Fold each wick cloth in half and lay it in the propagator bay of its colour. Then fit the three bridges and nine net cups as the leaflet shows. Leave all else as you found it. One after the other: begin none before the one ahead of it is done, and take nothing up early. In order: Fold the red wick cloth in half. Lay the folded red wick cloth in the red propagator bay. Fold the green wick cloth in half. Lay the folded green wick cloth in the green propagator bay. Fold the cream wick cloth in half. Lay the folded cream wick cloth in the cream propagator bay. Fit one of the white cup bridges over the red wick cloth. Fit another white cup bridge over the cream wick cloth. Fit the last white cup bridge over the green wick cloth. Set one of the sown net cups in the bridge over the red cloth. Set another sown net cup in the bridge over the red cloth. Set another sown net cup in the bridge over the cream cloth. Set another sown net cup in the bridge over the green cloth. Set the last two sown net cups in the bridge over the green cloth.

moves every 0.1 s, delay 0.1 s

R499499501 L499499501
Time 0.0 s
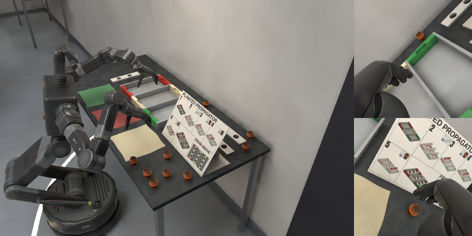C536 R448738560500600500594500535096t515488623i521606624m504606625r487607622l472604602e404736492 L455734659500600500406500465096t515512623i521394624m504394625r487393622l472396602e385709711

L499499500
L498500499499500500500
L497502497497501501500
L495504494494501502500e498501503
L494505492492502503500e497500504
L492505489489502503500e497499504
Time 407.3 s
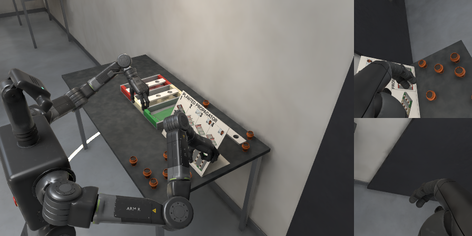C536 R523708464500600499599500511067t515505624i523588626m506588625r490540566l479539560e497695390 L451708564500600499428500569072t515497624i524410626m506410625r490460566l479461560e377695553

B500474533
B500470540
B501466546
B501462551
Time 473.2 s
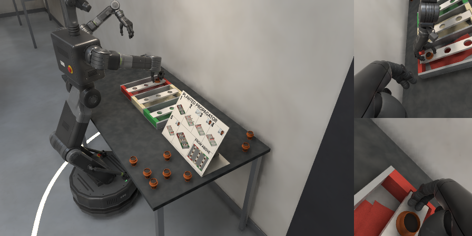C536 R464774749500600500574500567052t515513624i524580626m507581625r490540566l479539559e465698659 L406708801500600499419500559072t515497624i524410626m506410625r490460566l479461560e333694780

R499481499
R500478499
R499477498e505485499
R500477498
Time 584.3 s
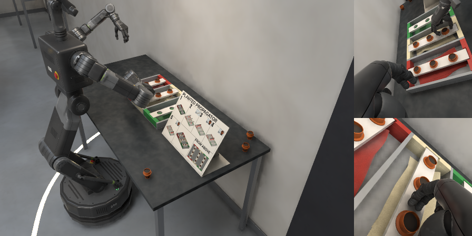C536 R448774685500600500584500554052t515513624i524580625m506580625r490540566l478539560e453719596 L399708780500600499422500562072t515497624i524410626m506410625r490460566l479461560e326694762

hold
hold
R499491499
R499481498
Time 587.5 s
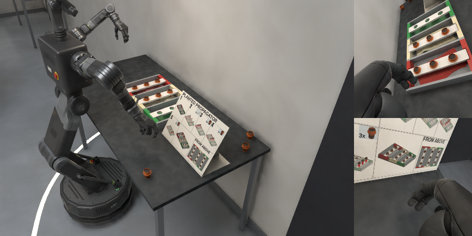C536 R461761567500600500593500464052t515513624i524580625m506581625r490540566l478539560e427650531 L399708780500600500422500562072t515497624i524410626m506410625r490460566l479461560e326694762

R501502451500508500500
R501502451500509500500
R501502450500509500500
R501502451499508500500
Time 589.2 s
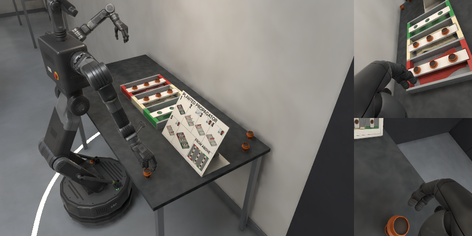C536 R462771518500600500581500442052t515513624i524580625m506581625r490540566l478539560e418649527 L399708780500600500422500562072t515497624i524410626m506410625r490460566l479461560e326694762

R499503501
R500507501
R500510501
R500513501
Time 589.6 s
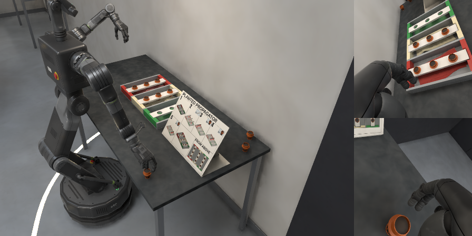C536 R462773518500600500581500442052t515513624i524580625m506581625r490540566l478539560e419651527 L399708780500600500422500562072t515497624i524410626m506410625r490460566l479461560e326694762

R499513500
R500512501
R499509501
R499506501
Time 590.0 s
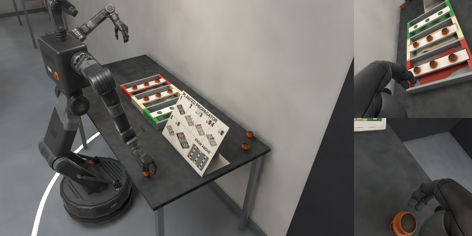C536 R462778518500600500581500442052t515513624i524580625m506581625r490540566l478539560e421656527 L399708780500600500422500562072t515497624i524410626m506410625r490460566l479461560e326694762

R499502500
hold
hold
hold
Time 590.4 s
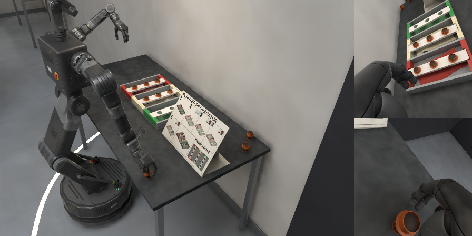C536 R462780518500600500581500442052t515513624i524580625m506581625r490540566l478539560e422657527 L399708780500600500422500562072t515497624i524410626m506410625r490460566l479461560e326694762

hold
hold
R499498502
hold
hold
R500499501
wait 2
Rt500505500i500495500m500495500
hold
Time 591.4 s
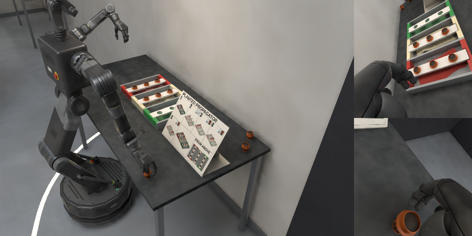C536 R462780518500600500581500442052t515513624i524580625m506581625r490540566l478539560e422657527 L399708780500600500422500562072t515497624i524410626m506410625r490460566l479461560e326694762

hold
Rt500504500i500496500m500496500
Rt500504500i500496500m500496500
Rm500496500
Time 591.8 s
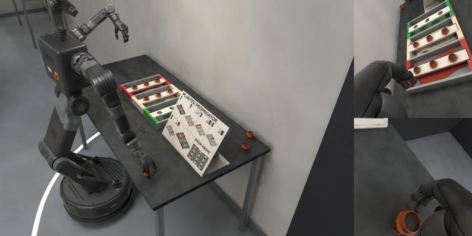C536 R462780518500600500581500442042t515518624i524575625m506575625r490540566l478539560e422657527 L399708780500600500422500562072t515497624i524410626m506410625r490460566l479461560e326694762

Rt500504500i500496500m500496500
Rt500504500i500496500m500496500
Rm500499500
Rt500499500i500496500m500501500
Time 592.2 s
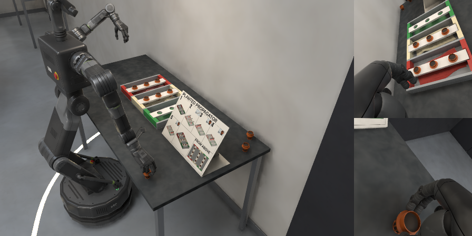C536 R462780518500600500581500442033t515522624i524570625m506571625r490540566l478539560e422657527 L399708780500600500422500562072t515497624i524410626m506410625r490460566l479461560e326694762

hold
Ri500496500
Ri499496500
Ri499496500
Ri499495500
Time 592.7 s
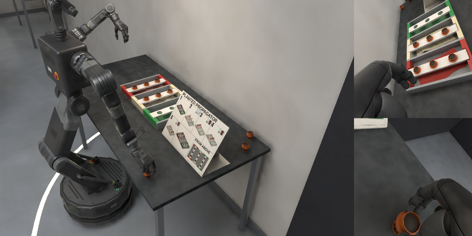C536 R462780518500600500581500442033t515521624i524566625m506572625r490540566l478539560e422657527 L399708780499600500422500562072t515497624i524410626m506410625r490460566l479461560e326694762

Rt500503500i500499500m500499500
Rt500508499i500497499m500497499r500500498l501501498
Rt501510498i499497498m500496499r500500497
Ri499495498l501501497
Ri499494499m500496500r500500497
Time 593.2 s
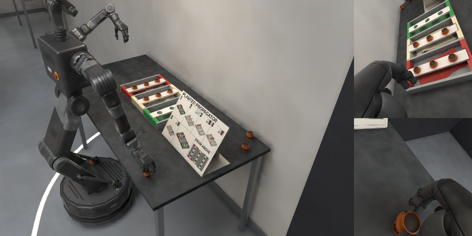C536 R462780518500600500581500442029t515523624i524566625m506570625r490540564l479539558e422657527 L399708780500600500422500562072t515497624i524410626m506410625r490460566l479461560e326694762

Rt501507499m500496499r500500497l500500498
Rl500500498
Ri499495499r500500497l500500498
hold
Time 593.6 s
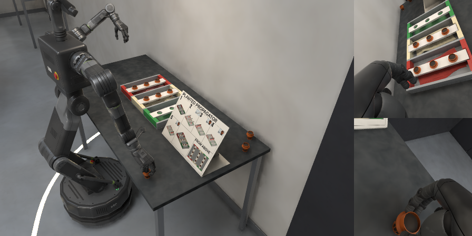C536 R462780518500600500581500442029t515523624i524565625m507569625r490540561l479540555e422657527 L399708780500600500422500562072t515497624i524410626m506410625r490460566l479461560e326694762

Rt501508499r500501497l500501498
R499499501
R499493501
R500485501r500501498l500501498
R500474500
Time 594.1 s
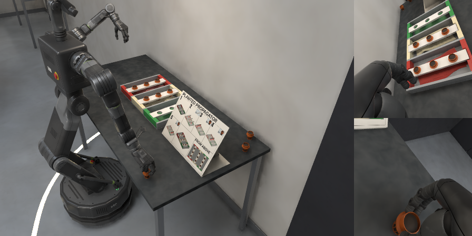C536 R462779519500600500581500442029t515523624i523565626m507569625r490541558l478541553e422656527 L399708780499600500422500562072t515497624i524410626m506410625r490460566l479461560e326694762

R499467502
R499467508500499500500
R500472516500498500500r500502499
R500482526500497500500
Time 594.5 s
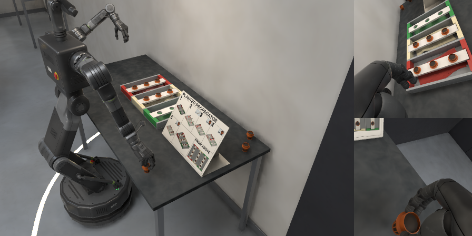C536 R462768519500600500581500442029t515523624i523565626m507569625r490541556l478542551e416647527 L399708780499600500422500562072t515497624i524410626m506410625r490460566l479461560e326694762

R499490534500496500500
R499495541501496500500
R499496542501495500500
R499497542500495500500
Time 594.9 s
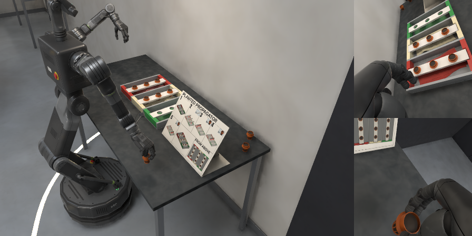C536 R462763531500600500584500446029t515523624i523565626m507569625r490543556l478542551e416643528 L399708780499600500422500562072t515497624i524410626m506410625r490460566l479461560e326694762

R499496542500495500500
R499496542500496500500
R500496542500496499500
R500497542500495500500
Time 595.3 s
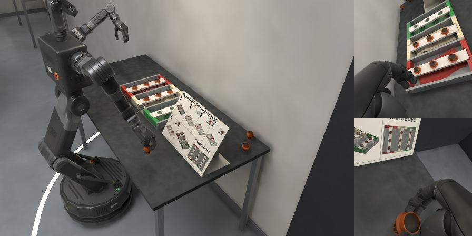C536 R462762548500600500587500451029t515523624i523565626m507569625r490543556l478542551e419645529 L399708780499600500422500562072t515497624i524410626m506410625r490460566l479461560e326694762

R499496542500495500500
R499496542500495500500
R499496542501495500500
R499497541501495500500
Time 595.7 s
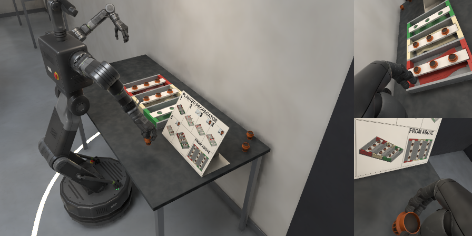C536 R461761564500600500590500457029t515523624i523565626m507569625r490543556l478542551e424651530 L399708780499600500422500562072t515497624i524410626m506410625r490460566l479461560e326694762

R499497542500495500500
R499497542500495500500
R499498542500494500500
R499498541500493500500
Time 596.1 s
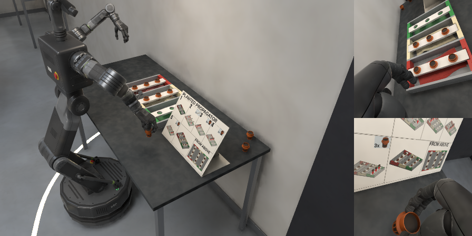C536 R461760581500600500593500463029t515523624i523565626m507569625r490543556l478542551e431660531 L399708780500600500422500562072t515497624i524410626m506410625r490460566l479461560e326694762

R499498541500493500500
R499498541500493500500
R499499542501493500500t502508499
R499499542501492499500
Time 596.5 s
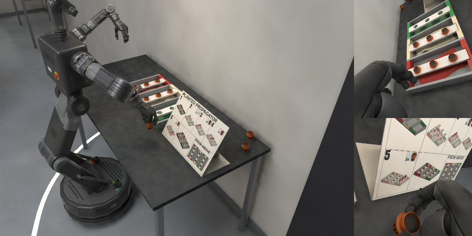C536 R461759597500600500596500472029t515523624i523565626m507569625r490543556l478542551e438672536 L399708780499600500422500562072t515497624i524410626m506410625r490460566l479461560e326694762

R499499542500492499500
R499498541500493500500
R499498540500493500500t501510498i500493499m500497500
R500498540500493500500
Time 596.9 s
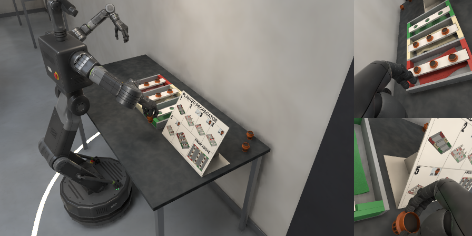C536 R461759614500600500598500482028t515524625i524565626m507568624r490543556l478542551e445685544 L400708780499600500422500562072t515497624i524410626m506410625r490460566l479461560e326694762

R501499540500493500500
R505499538500493500500
R509498536501493499500
R513498533501493499500e510510525
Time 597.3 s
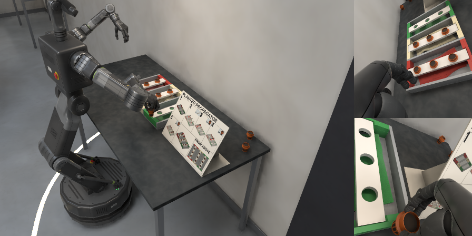C536 R462759629500600500600500492027t515524625i525565626m507568625r490543556l478542551e450696555 L400708780499600500422500562072t515497624i524410626m506410625r490460566l479461560e326694762

R516498531500494500500
R521499529500495500500
R525499527500496500500
R530498524501496499500
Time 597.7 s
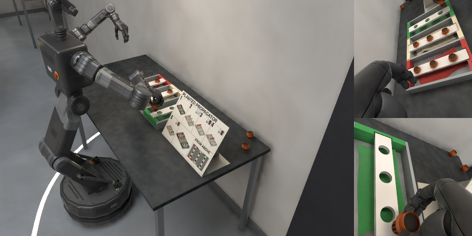C536 R468759642500600500600500500027t515524625i525565626m507568625r490543556l478542551e454700564 L400708780499600500422500562072t515497624i524410626m506410625r490460566l479461560e326694762

R532497522501496499500
R533498521501496500500
R534498522500496500500
R534498522500496500500e507500520
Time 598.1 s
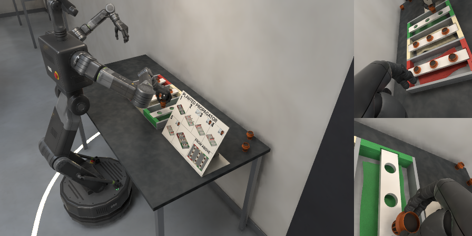C536 R481759652500600500600500506027t515524625i525565626m507568625r490543556l478542551e457701571 L400708780499600500422500562072t515497624i524410626m506410625r490460566l479461560e326694762

R533498522500495499500e507499521
R533498522501496499500e506499521
R534498521501496499500
R534498522501496499500
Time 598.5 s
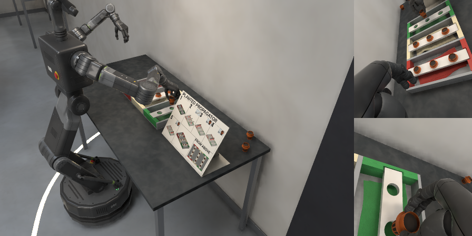C536 R495759661500600500599500512027t515524625i525565626m507568625r490543556l478542551e459701579 L400708780499600500422500562072t515497624i524410626m506410625r490460566l479461560e326694762

R533500521500496500500
R529504519500497500500
R524509515500497499500
R517513511
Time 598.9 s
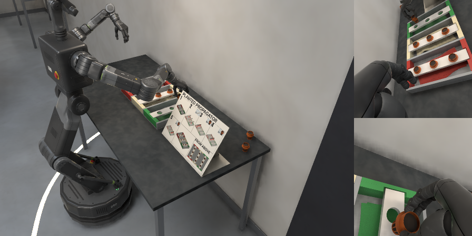C536 R508759669499600500599501517027t515524625i525565626m507568625r490543556l478542551e461702589 L400708780499600500422500562072t515497624i524410626m506410625r490460566l479461560e325694762

R510513506
R504509502
Rt502509498i498493498
hold
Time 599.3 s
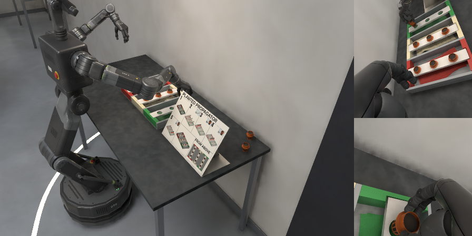C536 R513764673500600500598500518027t515524625i525565626m507568625r490543556l478542551e460704594 L400708780499600500422500562072t515497624i524410626m506410625r490460566l479461560e325694762

hold
hold
hold
R500499498
hold
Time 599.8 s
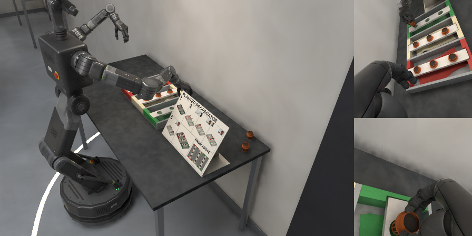C536 R513764673500600500598500518027t516524625i524565626m507568625r490543556l478542551e460704594 L399708780499600499422500562072t515497624i524410626m506410625r490460566l479461560e325694762

hold
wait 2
R499501499
R499504498
R499505498500501501500
